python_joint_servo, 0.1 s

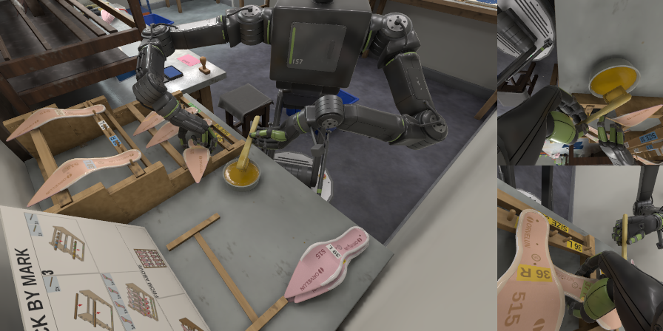R joints 72 72 -75 99 117 -76 -99, 422 -309 847, 27 4 -96, -43 90 -8, 46, tips 16 17 123, 22 72 126, 4 85 125, -10 40 66, -22 39 60. L joints 59 23 -66 109 -96 60 -2, 396 -131 906, 11 -99 -6, 28 -3 96, 4, tips 14 -38 124, 21 -55 122, 4 -59 125, -12 -55 120, -28 -65 110. Torso joints 329. Base. Camera 924 -16 1387, -65 -16 -75, -23 97 -1
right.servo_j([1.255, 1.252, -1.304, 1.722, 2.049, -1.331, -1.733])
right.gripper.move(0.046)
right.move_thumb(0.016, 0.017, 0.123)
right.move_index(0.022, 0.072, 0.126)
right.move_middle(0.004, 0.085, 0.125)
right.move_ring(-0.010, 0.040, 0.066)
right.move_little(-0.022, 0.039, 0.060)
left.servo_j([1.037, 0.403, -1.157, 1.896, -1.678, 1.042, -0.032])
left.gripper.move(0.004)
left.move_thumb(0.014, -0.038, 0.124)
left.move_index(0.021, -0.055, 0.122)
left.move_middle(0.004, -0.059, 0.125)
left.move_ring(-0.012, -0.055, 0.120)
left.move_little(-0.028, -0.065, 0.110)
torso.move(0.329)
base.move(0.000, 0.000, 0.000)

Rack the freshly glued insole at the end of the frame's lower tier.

right.servo_j([1.259, 1.229, -1.301, 1.703, 2.044, -1.336, -1.726])
right.gripper.move(0.031)
right.move_thumb(0.017, 0.024, 0.123)
right.move_index(0.021, 0.066, 0.125)
right.move_little(-0.021, 0.039, 0.060)
left.gripper.move(0.000)
left.move_thumb(0.016, -0.052, 0.119)
left.move_index(0.021, -0.047, 0.119)
left.move_ring(-0.011, -0.053, 0.119)
